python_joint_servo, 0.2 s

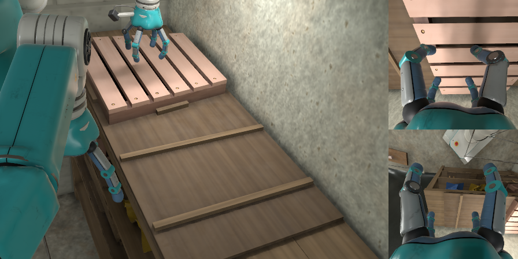R joints 92 21 -62 112 96 -100 20, 290 12 1061, 0 0 -100, 0 100 0, 126, tips 0 -73 123, 72 0 123, 0 72 123, -72 0 123. L joints 43 133 -86 117 113 -49 -18, 170 616 958, -2 0 -100, -100 7 2, 82, tips 0 48 123, 49 0 123, 0 -47 123, -47 0 123. Torso joints 470. Base. Camera 543 -377 1508, -17 78 -60, 96 28 9
right.servo_j([1.605, 0.367, -1.078, 1.954, 1.678, -1.737, 0.341])
right.gripper.move(0.126)
right.move_thumb(0.000, -0.073, 0.123)
right.move_index(0.072, 0.000, 0.123)
right.move_middle(0.000, 0.072, 0.123)
right.move_ring(-0.072, 0.000, 0.123)
left.servo_j([0.755, 2.320, -1.503, 2.046, 1.980, -0.851, -0.312])
left.gripper.move(0.082)
left.move_thumb(0.000, 0.048, 0.123)
left.move_index(0.049, 0.000, 0.123)
left.move_middle(0.000, -0.047, 0.123)
left.move_ring(-0.047, 0.000, 0.123)
torso.move(0.470)
base.move(0.000, 0.000, 0.000)

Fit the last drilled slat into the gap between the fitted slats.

finish()
